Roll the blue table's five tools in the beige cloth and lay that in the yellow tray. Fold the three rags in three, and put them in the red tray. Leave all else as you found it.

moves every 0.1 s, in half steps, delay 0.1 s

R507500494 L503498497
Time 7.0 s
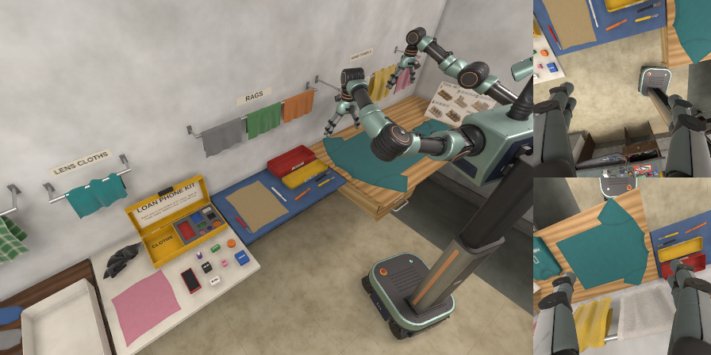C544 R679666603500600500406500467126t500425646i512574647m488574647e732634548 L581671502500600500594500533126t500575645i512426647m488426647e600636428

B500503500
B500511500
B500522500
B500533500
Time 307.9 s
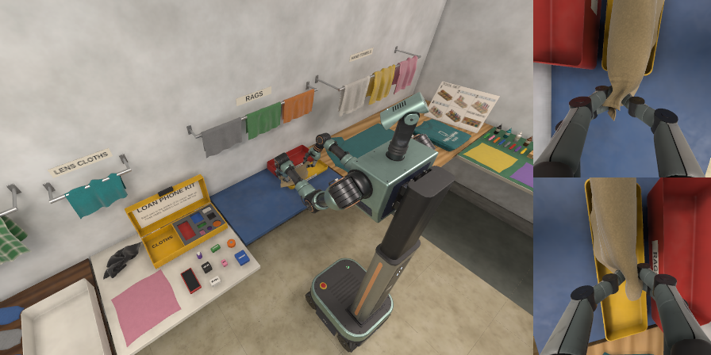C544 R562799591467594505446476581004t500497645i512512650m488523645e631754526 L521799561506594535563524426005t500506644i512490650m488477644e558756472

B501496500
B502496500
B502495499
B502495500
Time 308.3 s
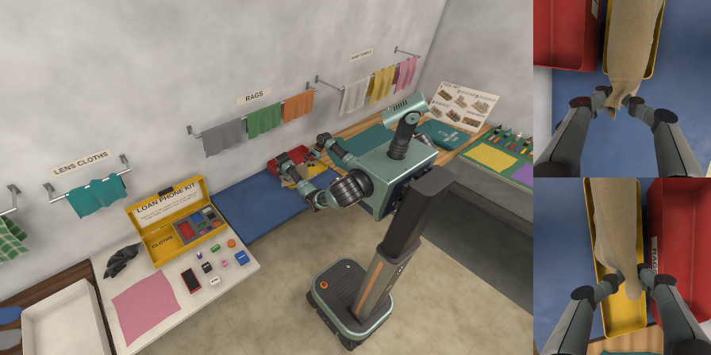C544 R563799592467594505446476581004t500497645i512512650m488523645e632754527 L522799562506594535563524426005t500506644i512490650m488477644e559756474

B501495500
B501495500
B501495499
B502494499
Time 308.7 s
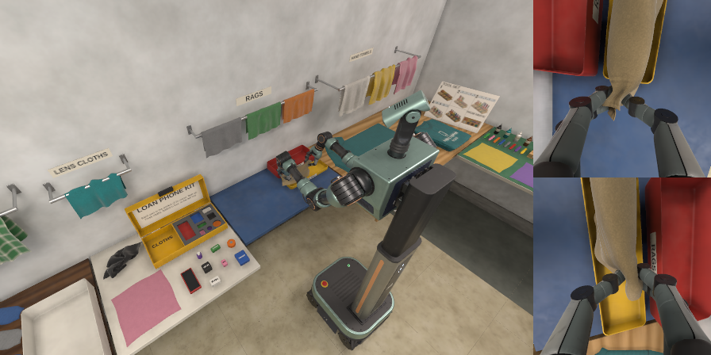C544 R565799594467594505446476581004t500497645i512512650m488523645e634754529 L523799564506594535563524426005t500506644i512490650m488477644e560756475

B502494499
B502494500
B501495500
B501495500
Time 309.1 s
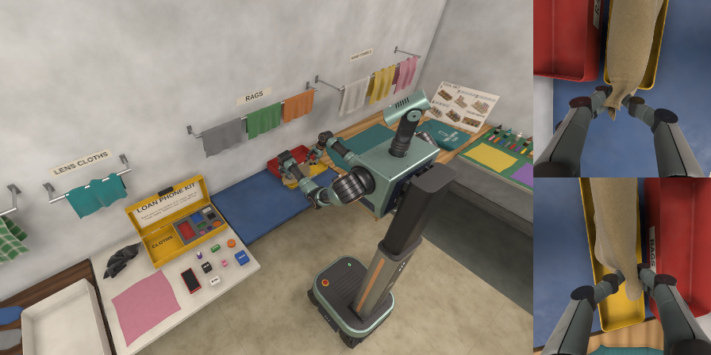C544 R566800596467594505446477581004t500497645i512512650m488523645e636754531 L525800566506594535563523426005t500506644i512490650m488477644e562756477

B502495499
B502495499
B501496500
B501496500
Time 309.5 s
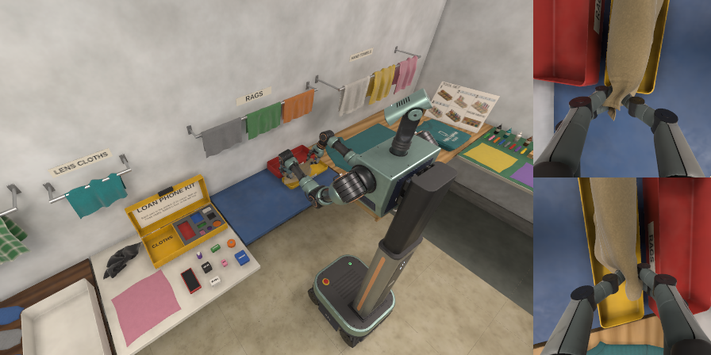C544 R568800598467594505446477581004t500497645i512512650m488523645e637754532 L526800568506594535563523426005t500506644i512490650m488477644e563756479

B501496500
B501496499
B501496500
B501496500
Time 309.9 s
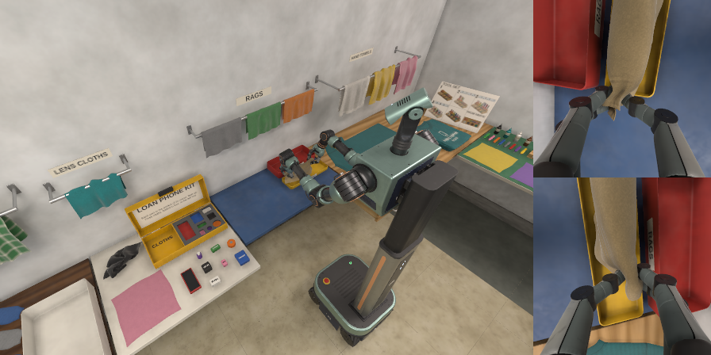C544 R569799599467594505446476581004t500497645i512512650m488523645e638754534 L528799569506594535563524426005t500506644i512490650m488477644e564756481

B501497500
B501498499
B501498500
hold
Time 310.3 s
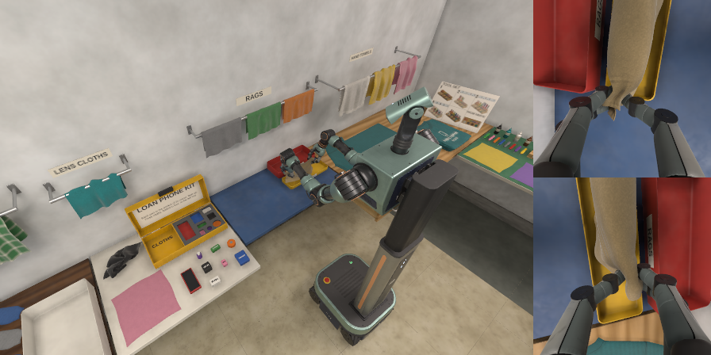C544 R570799600467594505446476581004t500497645i512512650m488523645e639754535 L528799570506594535563524426005t500506644i512490650m488477644e565756482

B500499500
hold
B500499500
hold
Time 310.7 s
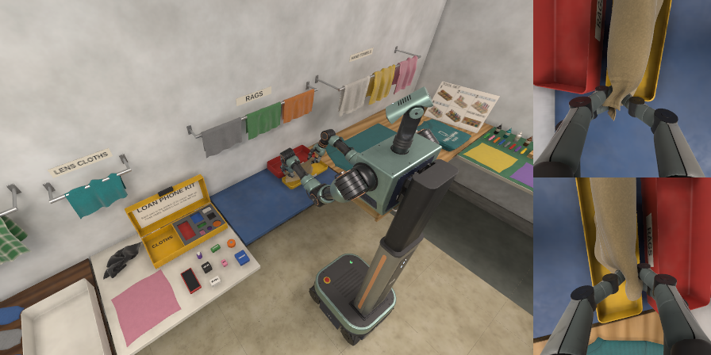C544 R570799600467594505446476581004t500497645i512512650m488523645e639754535 L529799570506594535563524426005t500506644i512490650m488477644e565756482

hold
B501499499
B501498499
B501497500
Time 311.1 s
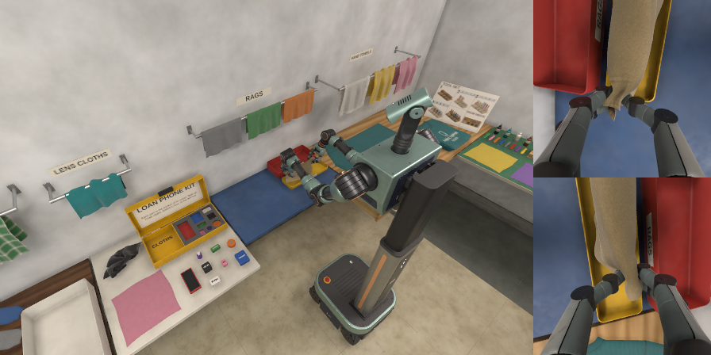C544 R571799601467594505446476581004t500497645i512512650m488523645e639754535 L529799571506594535562524425005t500506644i512490650m488477644e565756482

B501497500
B501497500
B501496500
B501496500
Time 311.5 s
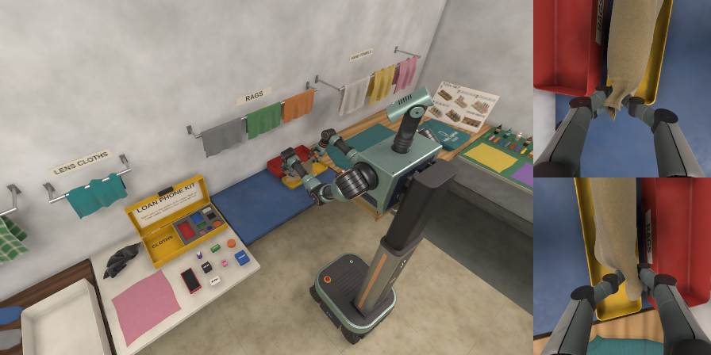C544 R572799602467594505446476581004t500497645i512512650m488523645e640754537 L530799572506594535562524426005t500506644i512490650m488477644e566756483

B501495499
B501495499
B502495500
B502495500
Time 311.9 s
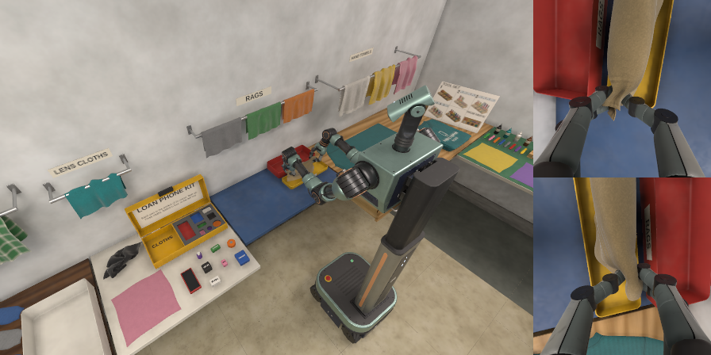C544 R573799604467594505447476581004t500497645i512512650m488523645e642754538 L532799574506594535562524425005t500506644i512490650m488477644e568756485

B502495500
B501495499
B501495499
B501495499
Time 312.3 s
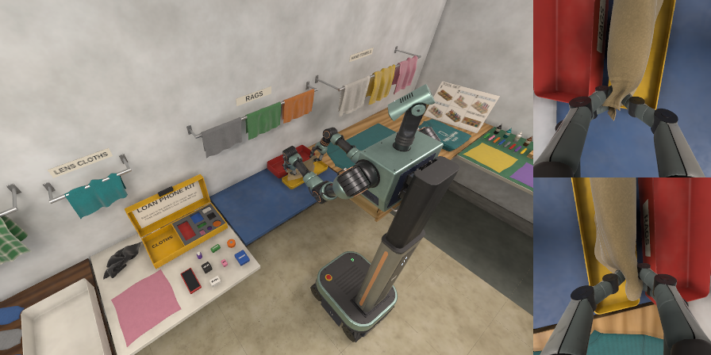C544 R575799606467594505447476581004t500497645i512512650m488523645e643754540 L533799576506594535562524425005t500506644i512490650m488477644e569756487

B502495500
B502495500
B502495500
B501496500
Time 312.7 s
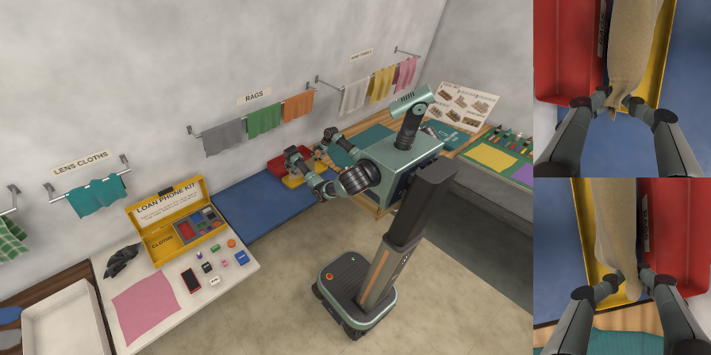C544 R576800608467594505447477581004t500497645i512512650m488523645e645754542 L534800578506594535562523425005t500506644i512490650m488477644e571756489

B501497500
B501497500
B501497499
hold
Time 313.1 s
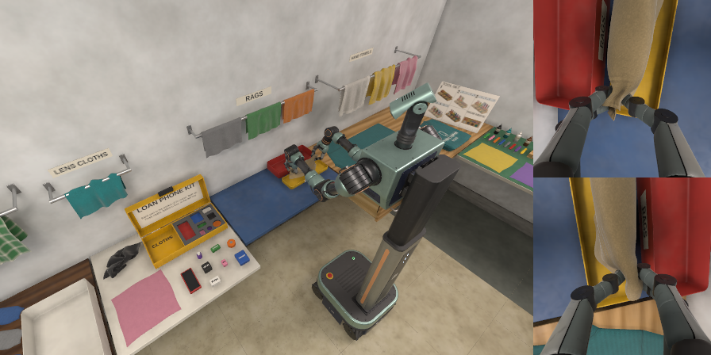C544 R577799608467594505447476581004t500497645i512512650m488523645e646754543 L535799579506594535562524425005t500506644i512490650m488477644e572756490

B500499500
hold
hold
hold
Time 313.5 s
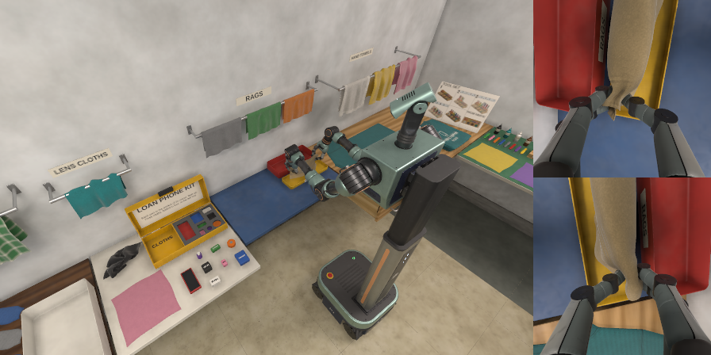C544 R577799609467594505447476581004t500497645i512512650m488523645e646754543 L536799579506594535562524425005t500506644i512490650m488477644e572756490

hold
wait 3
R501500498 L501500498
R501504498 L501504498
R503508497 L503508495
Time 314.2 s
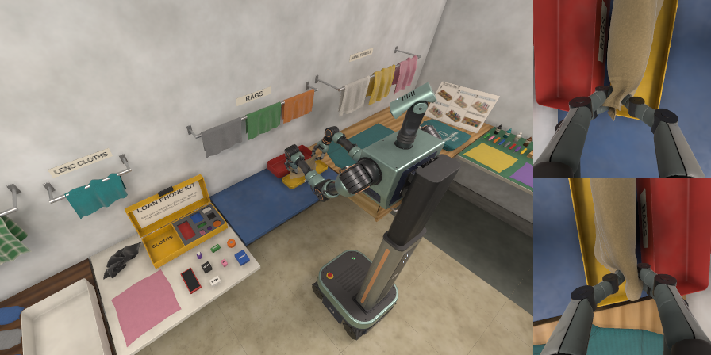C544 R577800609467594505447476581004t500497645i512512650m488523645e646754543 L536800579506594535562524425005t500506644i512490650m488477644e572756490

R503510497 L503510495
R505514495499500502500 L504514493
R504518493 L506516492
R506518492499502502500 L508518490
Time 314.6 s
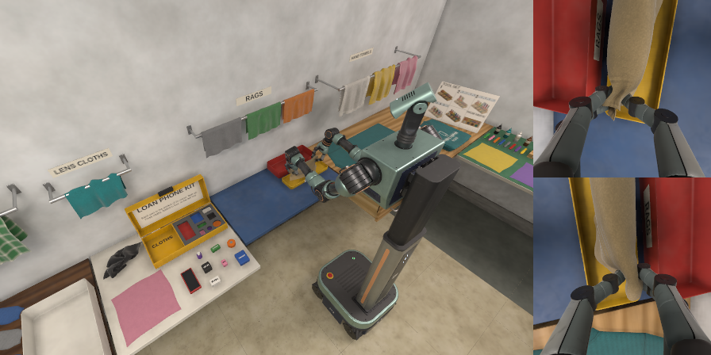C544 R578804608466594505447476582004t500497645i512512650m488523645e647755542 L536804578506594535562524425005t500506644i512490650m488477644e572757489

R508516490 L509516487500498500500
R511514487499500502500 L511514485
R512512483 L513510485501500498500
R514508482499500502500 L514508482
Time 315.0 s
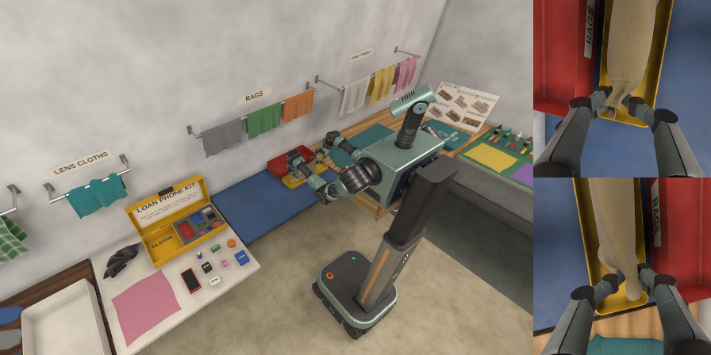C544 R580807606465593504448477582004t500497645i512512650m488523645e649758540 L538807576507594535563523426005t500506644i512490650m488477644e575759486

R514504480499500502500 L512506481503500497500
R514502482499500502500 L514502480503500497500
R516502480497500503500 L514502480
R514500482 L512500483501500498500
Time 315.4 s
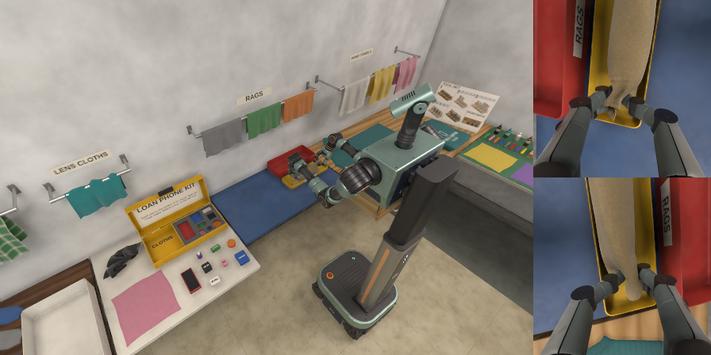C544 R583808601463593502448477582003t500497645i512512651m488523645e652760537 L541808571508593536563523426005t500506644i512490650m488477644e577761482

R511500485499500502500 L511498485501500498500
R508498490 L508498490
R506498492 L505498495
hold
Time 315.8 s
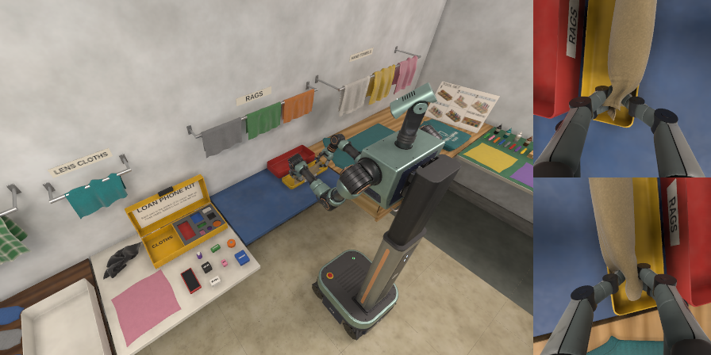C544 R584808600462592502448477583003t500497645i512512651m488523645e654762535 L542808570509592537564523426005t500506644i512490650m488477644e578763481

L501498498
hold
hold
R500494500500500502500 L500494500502500500500
R499490502 L497490503504500499500
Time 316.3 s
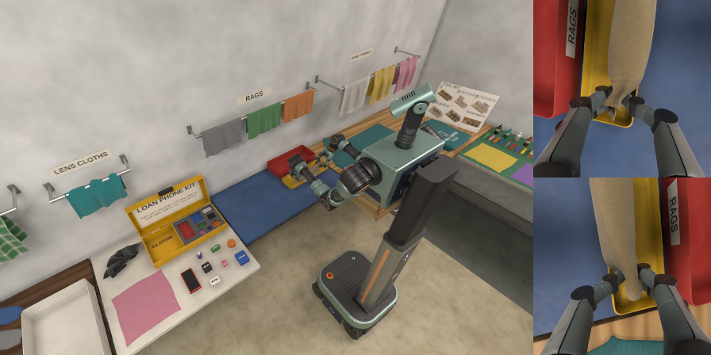C544 R584808600462592502448477583003t500497645i512512651m488523645e654762535 L542808570509592537564523426005t500506644i512490650m488477644e578763480

R496486507503502503500 L493486506506500499500
R492484510503502503500 L492486508508498498500
R487486515505502505500 L489486513510498498500
R486486520508502506500 L486486518512498499500
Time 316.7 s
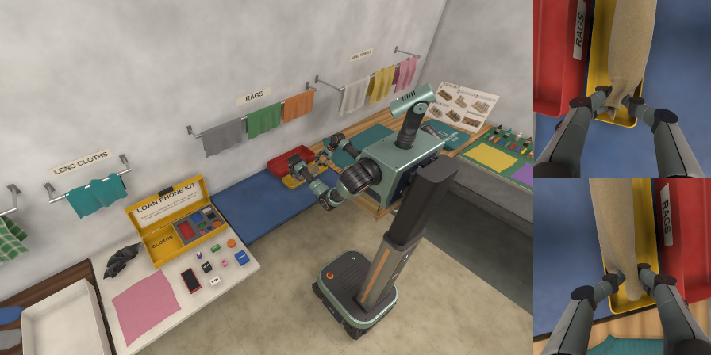C544 R582806602459591505450474583003t500497645i512512651m488523645e653761536 L541806572510590542565526428005t500506644i512490650m488477644e576762480

R486490520508504508500 L484488520515496503500
R485492522511506512500 L484494520515494504500
R485494522512506514500 L484496520516494506500i500527487
R485496522512506514500 L483496523514494509500
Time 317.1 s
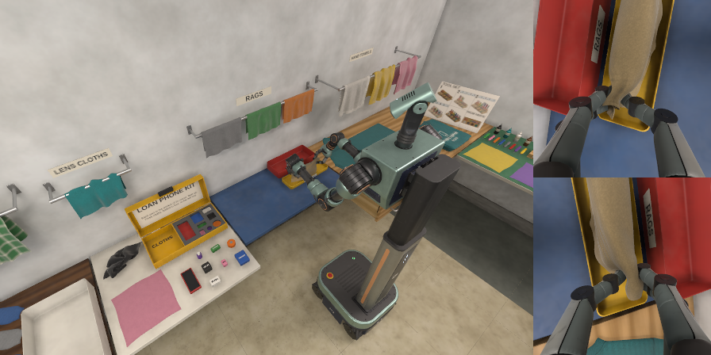C544 R579804607453587512455464582003t500498645i512513651m488523645e653761536 L537804577506586551566535434005t500505644i512490650m488477644e575763480

R483498523513506513500 L483496523514492509500
R484500520513506511500 L484498520516492508500
R487504515511504510500 L489504515514494507500m500506499
R490506511508504508500 L491506513510496506500
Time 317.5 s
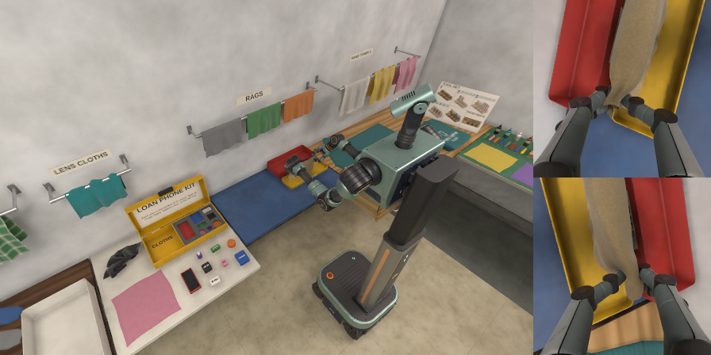C544 R575804612447582521461455580003t500498645i512513651m488523645e654762536 L534805582499581559567544441004t500505644i512489650m488477644e576763479

R494506508507504504500 L494506510507498504500
R497506505505502503500 L495504505505498505500
R499502502 L498502500t500481490
hold
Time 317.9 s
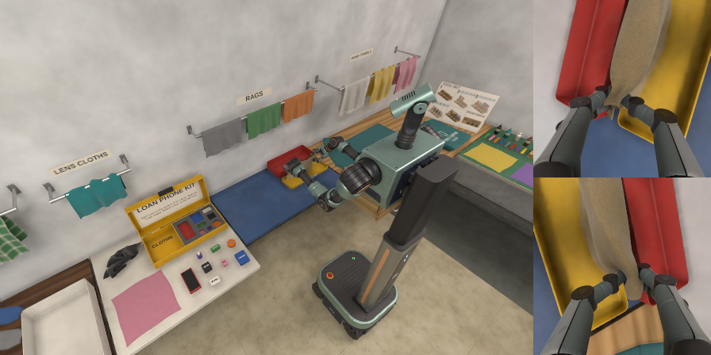C544 R574806614445580525464451579003t500498645i512513651m488523645e654762535 L532806584496578563567549444004t500505644i512489650m488477645e576763479

hold
Lm500507498
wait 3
R501500498 L501500498
R501502498 L501504498
R503508497 L501508498
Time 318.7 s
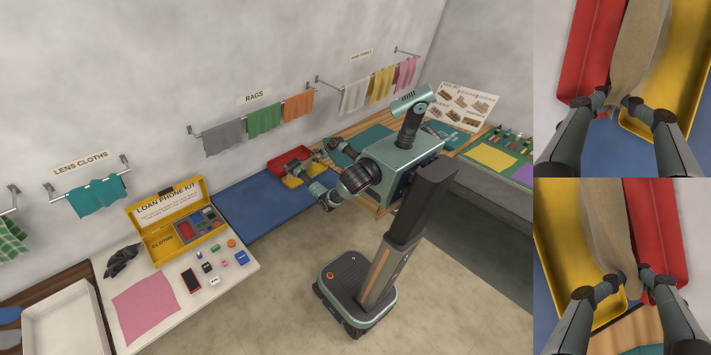C544 R574807614445580525464451579003t500498645i512513651m488523645e654762535 L532807584496578563567549444004t500505644i512489650m488477645e576763479

R503510497 L503508497
R507512494 L504510493498500499500
R508510490500500498500 L508512490
R511508485497500497500 L511508485495502497500
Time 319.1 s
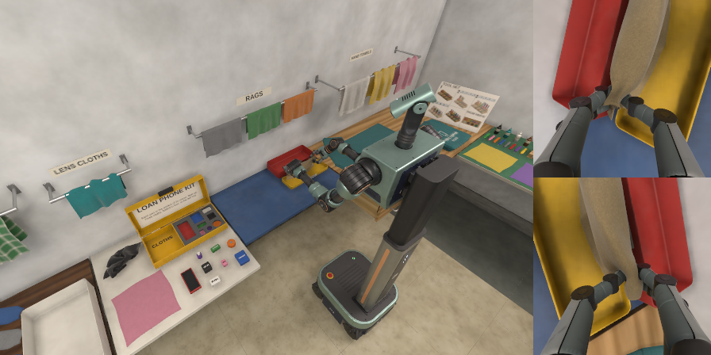C544 R575809613446580525464451579003t500498645i512513651m488523645e655762535 L533809583496579562567548443004t500505644i512489650m488477645e576763478

R510504483495498495500 L512504483495502495500
R512504483493496496500 L512502483495504495500
R511502485493496496500 L511502485493504496500
R511502487492496494500 L509502487491504496500
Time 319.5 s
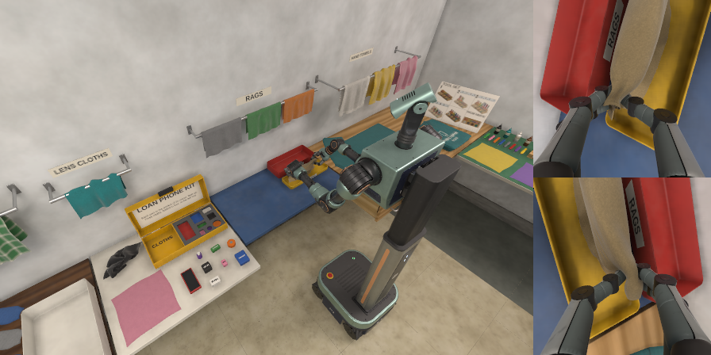C544 R577811610448583520461456581003t500498645i512513651m488523645e655763534 L535811580500581558567543440004t500505644i512489650m488477645e577764477

R509502487492496492500 L507502488488504495500
R508504490491496490500 L507504488488506495500
R506504490491496490500 L506504490488506495500
R506502492494496491500 L506504492491504496500
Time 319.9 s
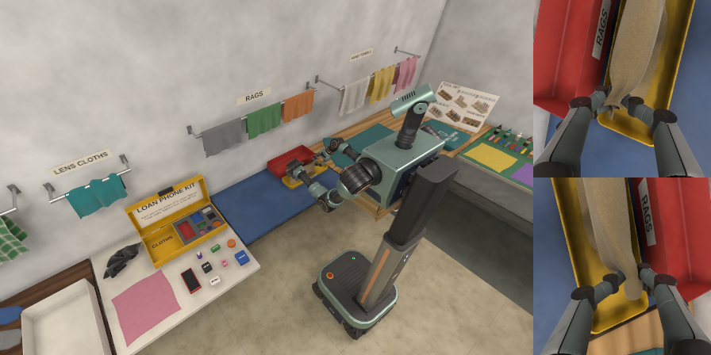C544 R578812608452587514456463582003t500498645i512513651m488523645e654762536 L537812578505585552566536435004t500505644i512489650m488477645e575763479

R504502493494496493500 L504502493491504498500
R502502493497498495500 L505502495493502498500
R503500495497498497500 L503500497495502497500
hold
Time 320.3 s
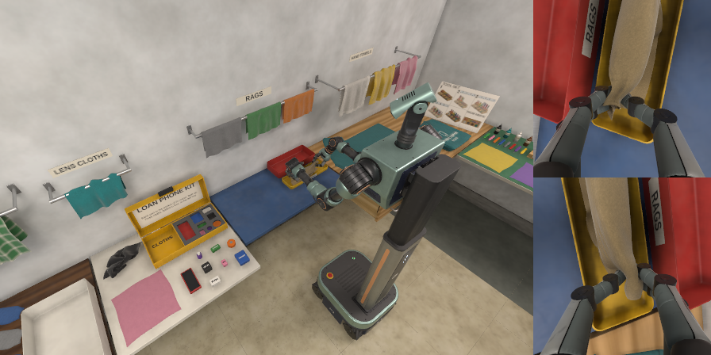C544 R579813607457589510453468582003t500498645i512513651m488523645e653761537 L537813577508588547566531431004t500505644i512489650m488478645e574762481

hold
hold
hold
R501496498500500498500 L501496496
R503494497497500497500 L503494495498502499500
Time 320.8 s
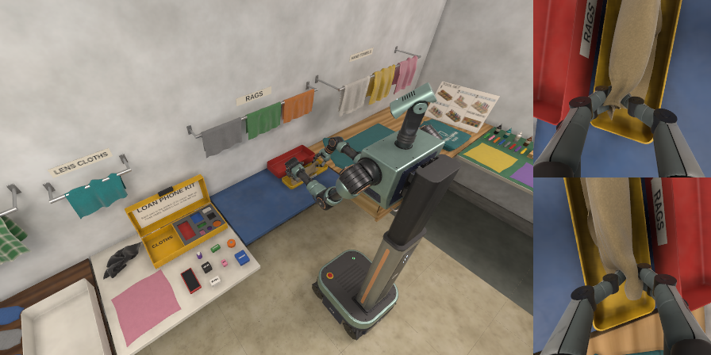C544 R579813607457590509452469582003t500498645i512513651m488523645e653760538 L537813577508588546566530431004t500505644i512489650m488478645e574762481

R503490495495498495500 L505490495493502498500
R505488495495498495500 L505486495493502498500
R506484492492496494500 L506484490491504496500
R508482490492496492500 L507482488489506497500
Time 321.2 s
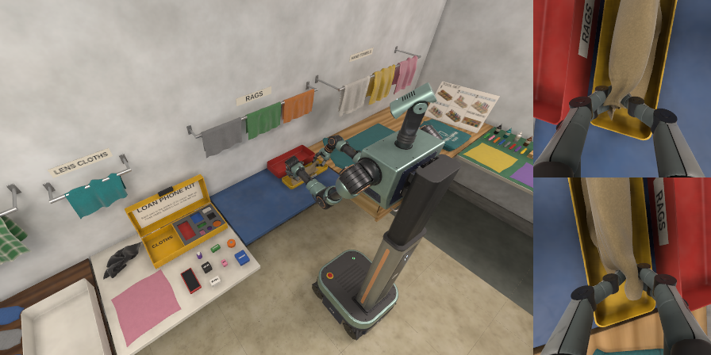C544 R580812606460591506450473583003t500498645i512513651m488523645e652759539 L538812576510590542565526429004t500505644i512489650m488478645e573761483

R508484490489496490500 L509484487486506495500
R507490488489496488500 L509488487486506495500
R509490487491496490500 L511490485486504495500t500480489
R510490483491496490500 L511490485488504495500
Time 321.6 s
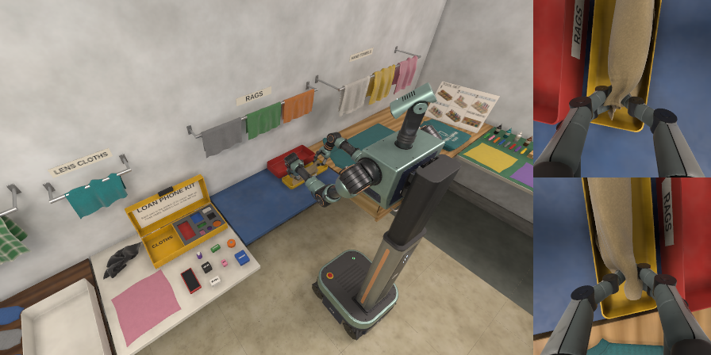C544 R581809604467594498446483583004t500497645i512513651m488523645e649757542 L540809573515593533563517424004t500505645i512489650m488478645e572759485

R512490483491496490500 L513492485488504495500
R512492483492496492500 L512492483488504495500
R513494485491496490500 L513494485488504495500
R511496485489496490500 L511494487488506495500
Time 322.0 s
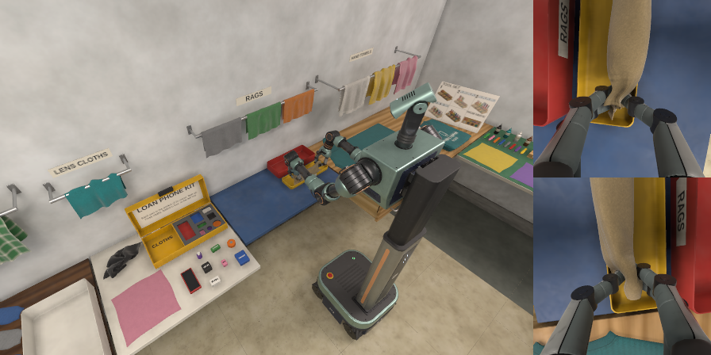C544 R584808600474596490443493582004t500497646i512512651m488523645e648756543 L542808569520595524561507421004t500505645i512489650m488478645e571758487

R506500490489496490500 L508500492486506493500
R505504495489496488500 L505504495486504493500
R501508498491496488500 L501510498486504493500
R501512498491496488500 L500512498486504495500
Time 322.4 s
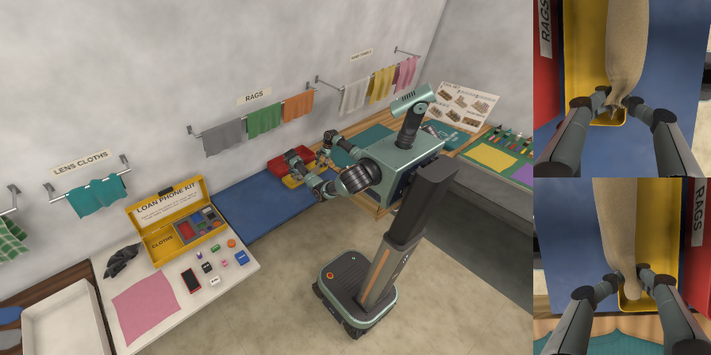C544 R585809599483597482440504580004t500497646i512512651m488523645e645752547 L544809568525596513558496419004t500505645i512489650m488478645e568754491

R497514503491496490500 L497512503488504495500
R494512508491496490500 L496512507488504495500
R492512510492496492500 L492512510488504495500
R494510510492498494500 L492510510491504496500
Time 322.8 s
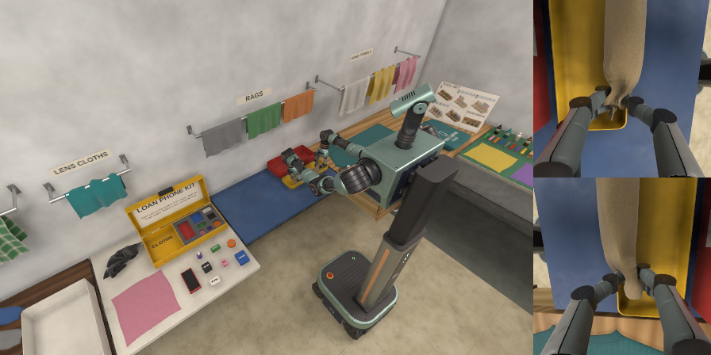C544 R584812600490597476439513578004t500497646i512512651m488523645e641742555 L543812569529596505556487418004t500505645i512489650m488478645e563747497

R496510507495498495500 L494508508495502497500
R497506505497500497500 L495506503497500497500
R500502500498500499500e478424538 L498504500498500499500
Re481426533 L500502500
